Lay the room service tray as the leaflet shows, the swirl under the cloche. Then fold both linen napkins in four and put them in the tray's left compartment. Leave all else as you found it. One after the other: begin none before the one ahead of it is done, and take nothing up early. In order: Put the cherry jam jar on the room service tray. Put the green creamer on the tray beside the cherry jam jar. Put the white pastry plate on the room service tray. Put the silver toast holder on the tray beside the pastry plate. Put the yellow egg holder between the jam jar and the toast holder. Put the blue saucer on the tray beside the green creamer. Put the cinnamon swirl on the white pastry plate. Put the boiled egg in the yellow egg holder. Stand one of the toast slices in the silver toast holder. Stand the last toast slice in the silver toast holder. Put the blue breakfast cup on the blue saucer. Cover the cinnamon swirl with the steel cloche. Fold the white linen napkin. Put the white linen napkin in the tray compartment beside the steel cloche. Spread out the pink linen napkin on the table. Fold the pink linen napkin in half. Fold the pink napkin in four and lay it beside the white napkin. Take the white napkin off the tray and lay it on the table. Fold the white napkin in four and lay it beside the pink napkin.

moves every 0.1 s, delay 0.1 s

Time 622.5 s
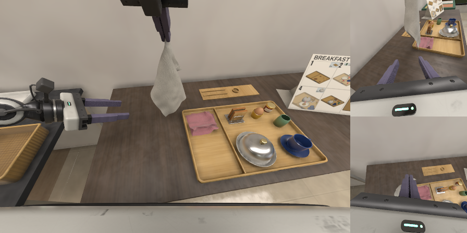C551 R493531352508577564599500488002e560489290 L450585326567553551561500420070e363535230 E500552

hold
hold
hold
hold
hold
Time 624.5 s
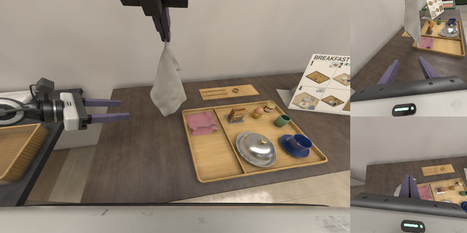C551 R493531352508577564599500488002e560489290 L449585326567553551561500420070e363535230 E500552

hold
hold
hold
hold
hold
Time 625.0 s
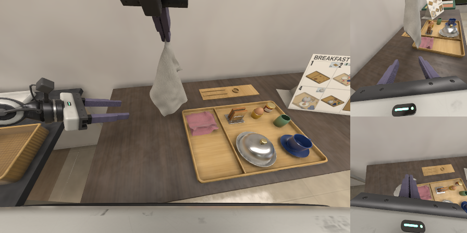C551 R493531352508577564599500488002e560489290 L449585326567553551561500420070e363535230 E500552

hold
R499500498500498500500 L499500500500502500486
R499500495500495500500 L498500501500503500500
R499500493500492500500 L497500501500503500500
R499500493500491500500 L497500501501503500500
R498500492500490500500 L496500500501504500500
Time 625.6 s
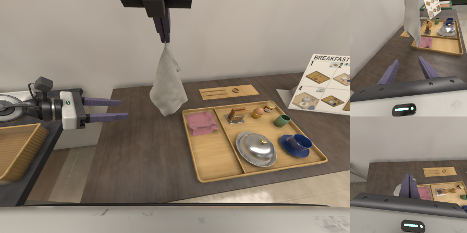C551 R493531350501576565600500498002e565489290 L448585327570553548557500418056e363535231 E500552

R497500492500490500500 L495500500500504499500
R498500491499489500500 L496500501500505499500
R498500490499488500500 L496500501500505500500
R498500489500487500500 L495500501500505500500
R497500489500486500500e518502498 L494500501500505500500
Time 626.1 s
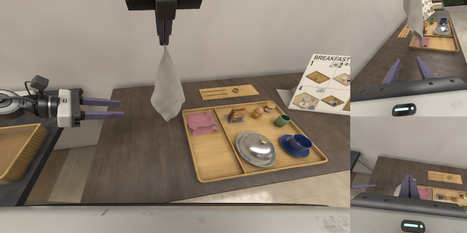C551 R491531344485576563597500523002e573491290 L445585327575552541548500412056e363536232 E500552

R496500488499485500500 L495501500500506500500
R496500487499485500500 L495501500500506499500
R497501487500484500500 L495501501500506499500
R497500487500484500500 L495500501501507500500
R496500487500484500500 L496500501501507500500
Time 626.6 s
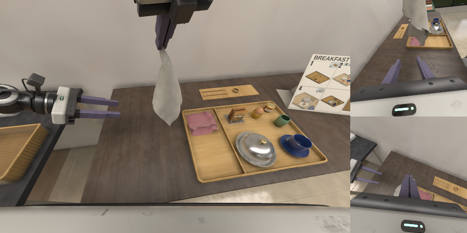C551 R490531337469576557588500548002e583494290 L443585327579551533538500408056e364538235 E500552

R496500486500483500500 L496500501500506500500
R496500486500482500500 L496501500500507499500
R496500485499482500500 L497501500500507499500
R496500486499483500500 L498501500500507500500
R496500486500483500500 L499500501500507500500
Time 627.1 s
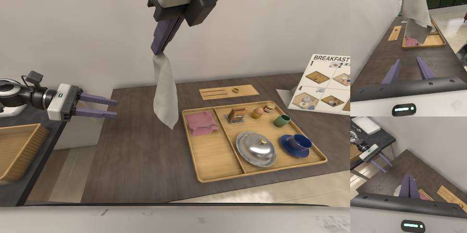C551 R488531329453577543568500574002e591501291 L441585327583550522526500403056e365542240 E500552

R496500485500482500500 L499500501500507499500
R496501485500482500500 L499500500500507499500
R496500486500482500500 L499501500500506499500
R496500485499482500500 L500501500500506499500
R496500486499483500500 L500500500500506499500
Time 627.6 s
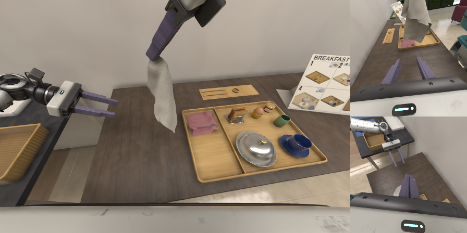C551 R485531321441577525539500592002e594507292 L441585327587549511513500401056e367545246 E500552

R496500486500483500500 L499500501500506499500
R496500486500483500500 L499501501500506499500
R496500487500484500500 L500501500500506499500
R497500487500484500500 L500501500500506499500
R497500487500484500500 L499501500500505499500
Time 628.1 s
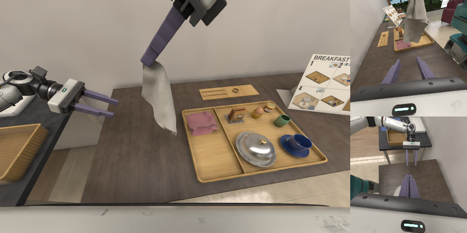C551 R484531314436577506509500600002e592513295 L440586328588547501501500400056e370548253 E500552

R497500488500485500500 L499501500500505499500
R497500489500486500500e493503504 L500500500500505499500
R497500489500487500500 L500500500500505499500
R498500490500488500500 L500501499500505499500
R498501491500488500500 L500501499500504499500
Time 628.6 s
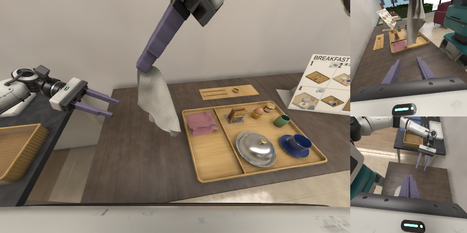C551 R482531307437576488480499598002e588515297 L440586327589545492491500400056e372550258 E500552

R498500492500489500500 L500501500500504500500
R498500492499490500500 L500500500500504500500
R498500493500491500500 L500500500500503499500
R499500494500492500500 L499501500500503499500
R499500495500493500500
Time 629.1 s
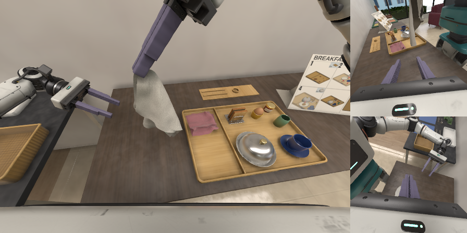C551 R481531304439576477465500594002e584517299 L440586327589544487485500401056e375552261 E500552

R499500497 L500500500500501500500
L500500499
hold
L500500500
hold
L501500500
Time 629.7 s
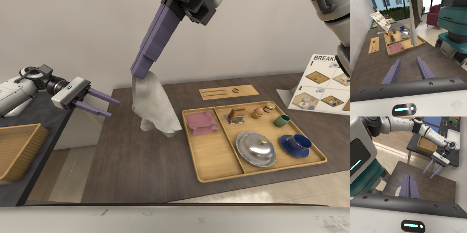C551 R481531303440576475462500592002e583517299 L440586327589544486484500401056e375552262 E500552

L506500496
L511499491500499499500
L516498488500498498500
L519498486500498497500
L521499484500497497500e491495485
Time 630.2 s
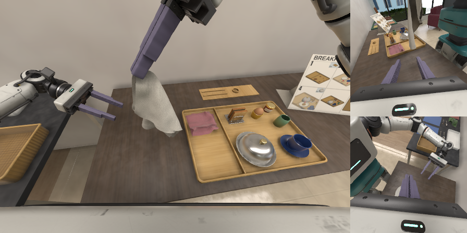C551 R481531303440576475462500592002e583517299 L447586322590542488486501401056e372552257 E500552

L522498484499497497500
L521498484499498498500
L519498486500498498500
L516498488500498498500
L513499489500498498500
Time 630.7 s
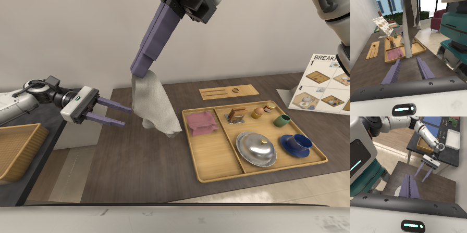C551 R481531303440576475462500592002e583517299 L458585314592538492491500400056e369549250 E500552

L511499492
L509499494499499499500
L505500496
L501500498500500499500
hold
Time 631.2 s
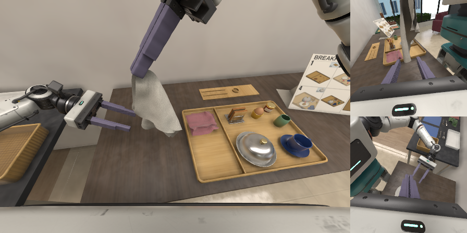C551 R481531303440576475462500592002e583517299 L462584311593536493493500400056e368549248 E500552

hold
hold
L505502500
L509504500
L513506500
L515506500
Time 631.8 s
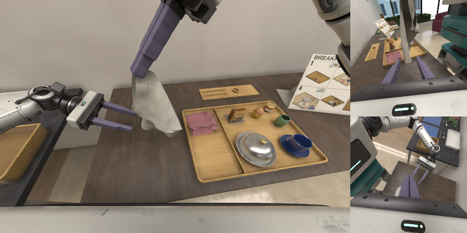C551 R481531303440576475462500592002e583517299 L464585312593536493493500400056e369550250 E500552

L516507500
L517507500
L516506499
L514506499
L512506499
